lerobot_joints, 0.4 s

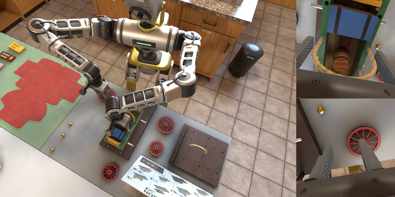R joints 116 54 -125 133 -88 70 88, 320 -199 133, 0 0 -100, -24 -97 0, 46. L joints 101 3 -105 71 -74 81 51, 481 -32 172, 0 0 -100, -25 -97 0, 108. Torso joints 383. Base. Camera 721 146 953, -47 -9 -88, -22 97 2
{"right_j1.pos": 115.9, "right_j2.pos": 54.2, "right_j3.pos": -125.2, "right_j4.pos": 132.8, "right_j5.pos": -88.2, "right_j6.pos": 69.8, "right_j7.pos": 87.7, "right_grip.pos": 42, "left_j1.pos": 101.5, "left_j2.pos": 2.9, "left_j3.pos": -104.9, "left_j4.pos": 70.8, "left_j5.pos": -74.5, "left_j6.pos": 80.6, "left_j7.pos": 50.9, "left_grip.pos": 98, "t1.pos": 382.6, "forward.pos": 0.0, "left.pos": 0.0, "turn_left.pos": 0.0}

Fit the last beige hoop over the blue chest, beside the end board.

{"right_j1.pos": 115.9, "right_j2.pos": 54.2, "right_j3.pos": -125.2, "right_j4.pos": 132.8, "right_j5.pos": -88.2, "right_j6.pos": 69.8, "right_j7.pos": 87.7, "right_grip.pos": 42, "left_j1.pos": 102.0, "left_j2.pos": 3.0, "left_j3.pos": -104.5, "left_j4.pos": 70.8, "left_j5.pos": -74.1, "left_j6.pos": 81.2, "left_j7.pos": 50.7, "left_grip.pos": 98, "t1.pos": 382.6, "forward.pos": 0.0, "left.pos": 0.1, "turn_left.pos": 0.0}
